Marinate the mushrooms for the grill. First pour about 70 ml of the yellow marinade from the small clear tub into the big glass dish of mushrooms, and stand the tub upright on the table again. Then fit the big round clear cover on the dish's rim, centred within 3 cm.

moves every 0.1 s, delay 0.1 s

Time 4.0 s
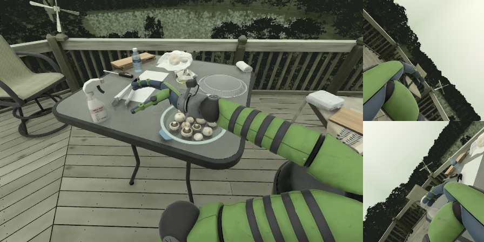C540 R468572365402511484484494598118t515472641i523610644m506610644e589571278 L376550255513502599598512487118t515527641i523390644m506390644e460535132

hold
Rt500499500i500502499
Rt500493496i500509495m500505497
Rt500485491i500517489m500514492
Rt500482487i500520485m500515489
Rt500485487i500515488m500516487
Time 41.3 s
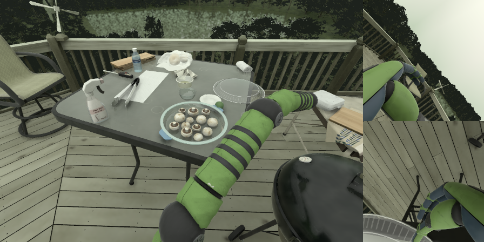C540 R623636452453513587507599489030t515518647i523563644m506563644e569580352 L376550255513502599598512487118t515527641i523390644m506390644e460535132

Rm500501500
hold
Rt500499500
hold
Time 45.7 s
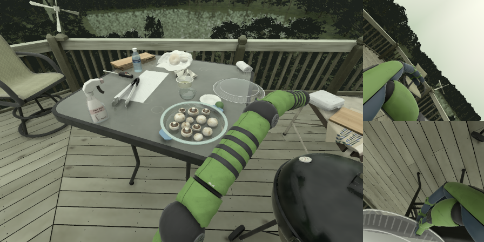C540 R619636460453512587506599490000t514533647i522548644m506549643e569584355 L376550255513502599598512487118t515527641i523390644m506390644e460535132

hold
hold
R498489498
R497477497
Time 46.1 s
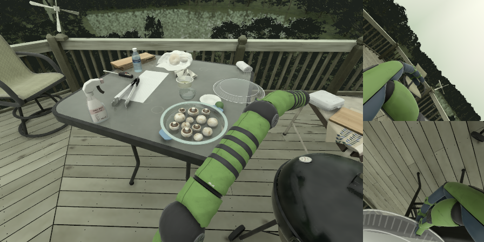C540 R619636460453512587505599490000t515533647i523548644m505549643e569584355 L376550255513502599598512487118t515527641i523390644m506390644e460535132

R495463495
R493455493
R491450491
R490451489
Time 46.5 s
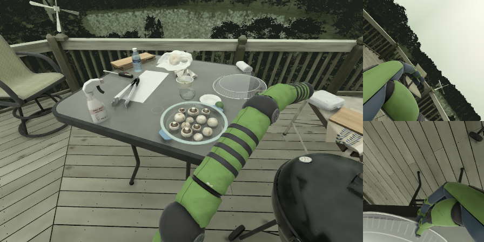C540 R617624458453512587506599489000t514534647i524548644m505550644e566578353 L376550255513502599598512487118t515527641i523390644m506390644e460535132

R490459489
R491468490
R494481494
hold
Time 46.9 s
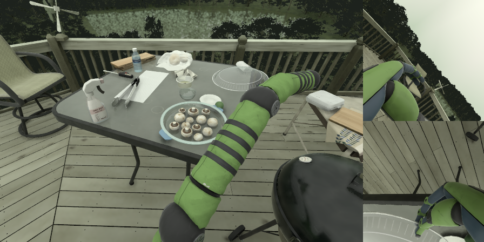C540 R614610455453512588506599489000t514534647i524548644m505550644e562569350 L376550255513502599598512487118t515527641i523390644m506390644e460535132

hold
hold
hold
hold
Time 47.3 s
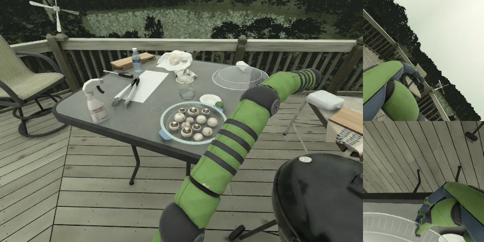C540 R614609455453512587506599489000t514534647i524548644m505550644e561568350 L376550255513502599598512487118t515527641i523390644m506390644e460535132

hold
hold
hold
hold
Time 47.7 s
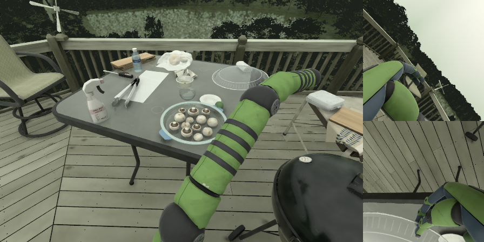C540 R614609455453512587506599489000t514534647i524548644m505550644e561568350 L376550255513502599598512487118t515527641i523390644m506390644e460535132

R494498492500499500500
R487498484500498500500e486484497
R478498474500496501500e477475495
R472498467500495501500e472471493
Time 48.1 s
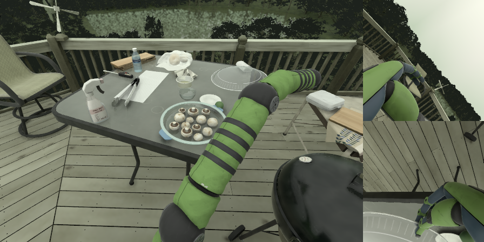C540 R611609451452512587506599489000t514534647i524548644m505550644e559565349 L376550254513502599598512487118t515527641i523390644m506390644e460535132

R467498460499494501500
R463498455499494501500t504524496
R460499453499493502500e469468483
R459499452499493502500
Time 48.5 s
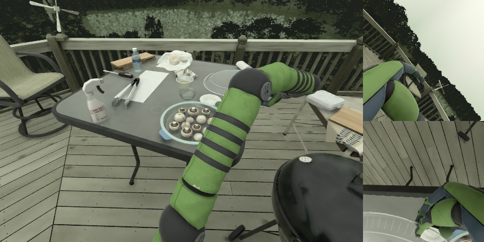C540 R599609437446512583505599489000t514534646i524548644m505550644e549553345 L376550255513502599598512487118t515527641i523390644m506390644e460535132

R459499452498492502500
R460499452498492501500
R460499452498492501500
R460499452499492502500
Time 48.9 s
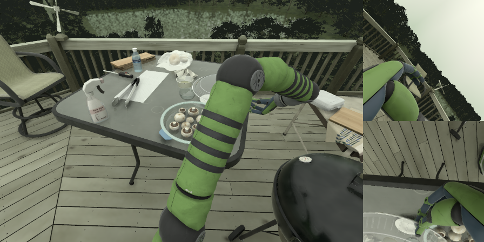C540 R584609420439512578504599487000t515534646i524548644m505550644e538543338 L376550255513502599598512487118t515527641i523390644m506390644e460535132

R460499453499492502500
R460499453499492502500
R461499454499493501500
R462500455498493501500i496483492m500492497
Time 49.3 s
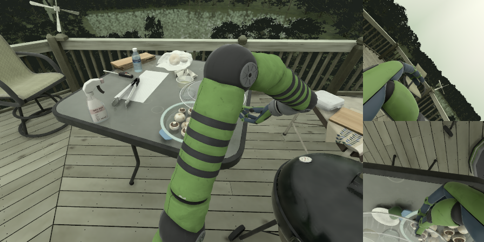C540 R570609403432512573503599487000t515534646i524548644m505550644e529535329 L376550255513502599598512487118t515527641i523390644m506390644e460535132

R466502460499494501500
R470505465
R473508469
R476509471
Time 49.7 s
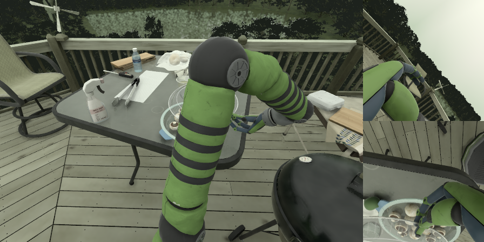C540 R557610389428512569503599486000t515533646i526546644m506550645e521530320 L376550255513502599598512487118t515527641i523390644m506390644e460535132

R479509475499499500500
R484507480
R490504488t505524497i493485492m500491495
hold
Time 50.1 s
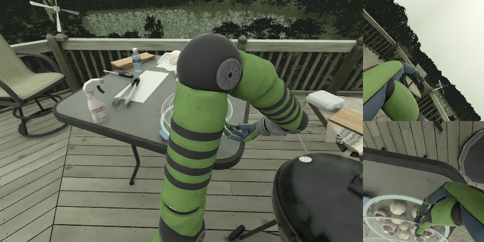C540 R550613381428512568503599485000t515533646i525546644m506550645e516527314 L376550255513502599598512487118t515527641i523390644m506390644e460535132

hold
hold
hold
hold
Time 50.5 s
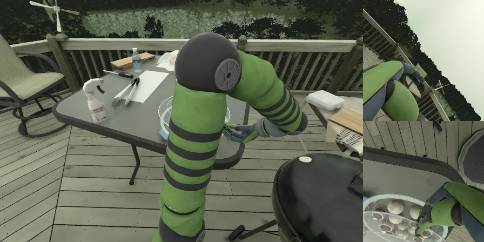C540 R550613380428513568503599485000t515533646i521548644m507549644e515527313 L376550255513502599598512487118t515527641i523390644m506390644e460535132

R500500500
hold
hold
R500500500
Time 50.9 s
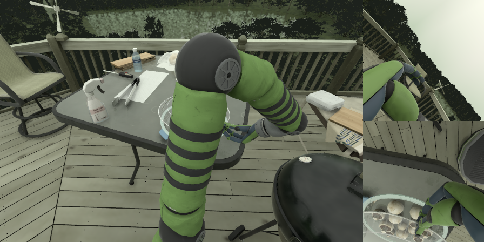C540 R550613380428513568503599485000t515533646i521548644m507549644e515527313 L376550255513502599598512487118t515527641i523390644m506390644e460535132

hold
hold
R500505500500500498500
R500510499499501494500
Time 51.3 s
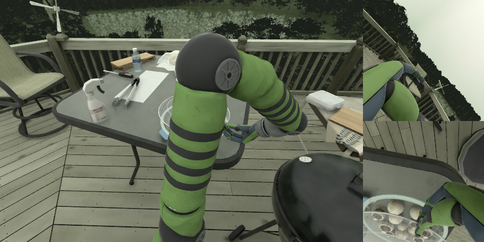C540 R550614380428513568504599485000t515533646i521548644m507549644e515527314 L376550255513502599598512487118t515527641i523390644m506390644e460535132

R500513499497501492500
R500512499496501490500
R500509499493500488500
R500505499491500487500
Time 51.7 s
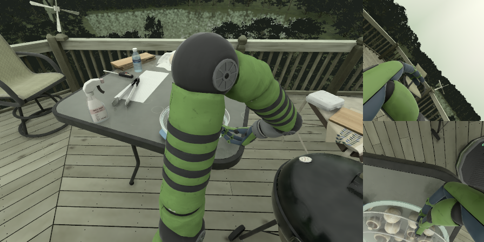C540 R550619380430523568513597481000t515533646i521548644m507549644e514526312 L376550255513502599598512487118t515527641i523390644m506390644e460535132

R500502499490500486500
R501501499490500486500
R501501499491499488500
R501500499493499490500
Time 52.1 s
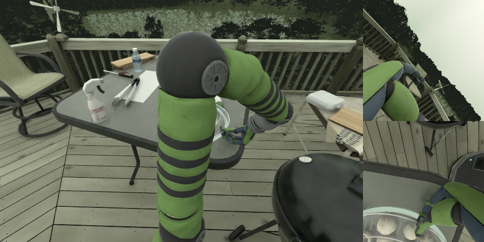C540 R550621379435542564529591470000t515534646i521548645m507549644e509525307 L376550255513502599598512487118t515527641i523390644m506390644e460535132

R501500500495500494500
Rt502524497i499484491
hold
R500500499499500499500
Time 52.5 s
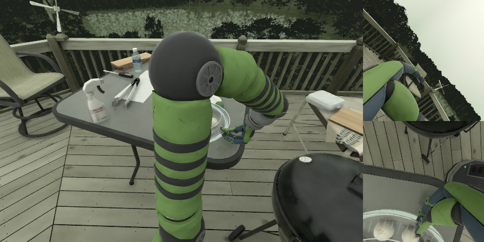C540 R551622379438549561535587466000t515534646i523549645m507550644e506525306 L376550255513502599598512487118t515527641i523390644m506390644e460535132

hold
hold
R500499500496500495500t502523497i495485492m499493495
R500498500492500491500t500506502i498499497m499506499
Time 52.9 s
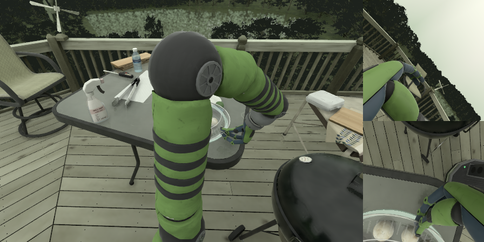C540 R551622379438550561535587465000t515534646i525548645m507550644e506525305 L376550255513502599598512487118t515527641i523390644m506390644e460535132

R500498500489500488500t500475504i501526502m500523502e491499491
R501500499488500487500t500455499i500540500m500545499
R501503500489500488500t500452494i499537500m500538499e496499494
R501506499491500490500i498527497m499522498
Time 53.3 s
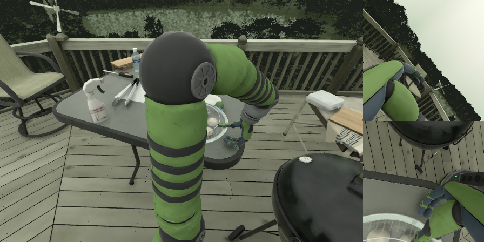C540 R551622378446565553546576454067t515502648i525582646m507586646e504524303 L376550255513502599598512487118t515527641i523390644m506390644e460535132

R501508499493500493500i499513498m500508499
R501509498495500495500t500495499
R504508496497500497500
R506506494i500506499m500505500
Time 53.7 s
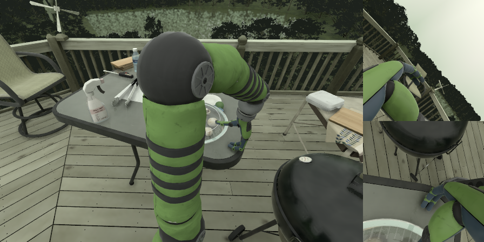C540 R552625378452574548553568448098t515482644i523594644m506595643e503524303 L376550255513502599598512487118t515527641i523390644m506390644e460535132

R509499491i500509499m500508500
R512490488501500502500t500500499i500511500m500510501
R516477484502500503500i501510499m500510500
R521467480503500503500i501506499m500504500
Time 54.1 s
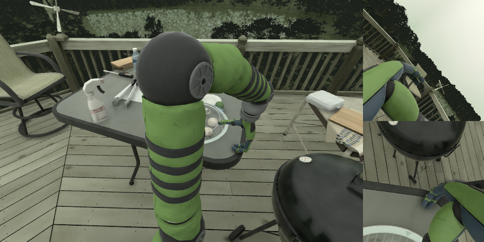C540 R556623375452574547553567448105t515482643i523602644m506602644e503524303 L376550255513502599598512487118t515527641i523390644m506390644e460535132

R523460478503500503500i500499500m500498500
R523461478503500503500i500496501m500496500
R519467482e504499490
R514475486502499502500e505499491
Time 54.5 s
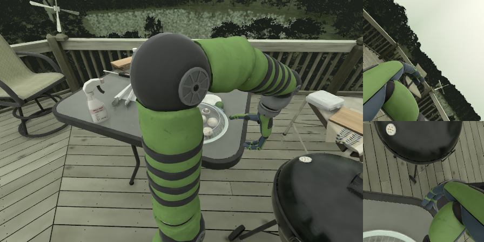C540 R563610367450571550550571450104t515482643i523602644m506601644e501524300 L376550255513502599598512487118t515527641i523390644m506390644e460535132

R508486492i500499500e504500494
R504494496
hold
hold
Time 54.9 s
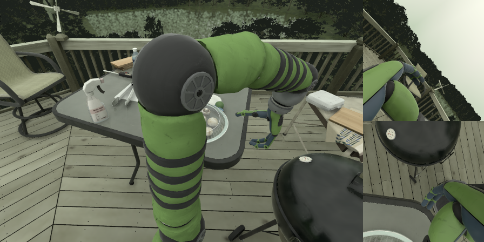C540 R566605364448569550550572452104t515482643i523600644m506600644e503524297 L376550255513502599598512487118t515527641i523390644m506390644e460535132

hold
hold
hold
hold
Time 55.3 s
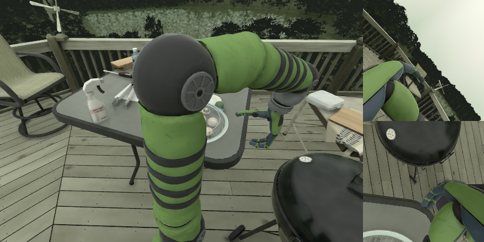C540 R566605364448569550550572452104t515482643i523600644m506600644e503524297 L376550255513502599598512487118t515527641i523390644m506390644e460535132

hold
hold
hold
hold
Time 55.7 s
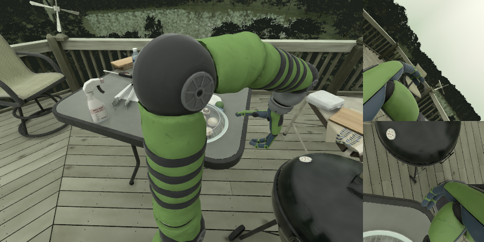C540 R566605364448569550550572452104t515482643i523600644m506600644e503524297 L376550255513502599598512487118t515527641i523390644m506390644e460535132

hold
hold
hold
hold
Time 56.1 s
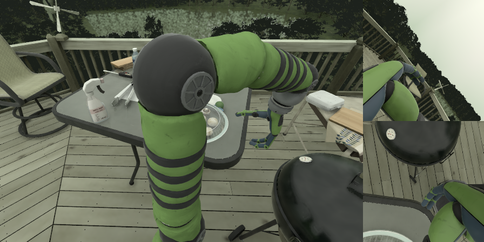C540 R566605364448569550550572452104t515482643i523600644m506600644e503524297 L376550255513502599598512487118t515527641i523390644m506390644e460535132

hold
hold
hold
hold
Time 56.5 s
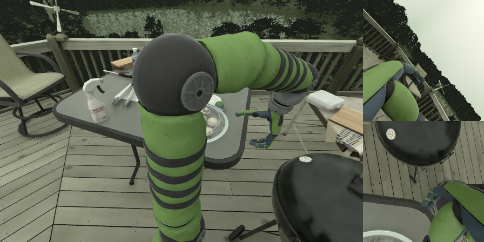C540 R566605364448569550550572452104t515482643i523600644m506600644e503524297 L376550255513502599598512487118t515527641i523390644m506390644e460535132

done
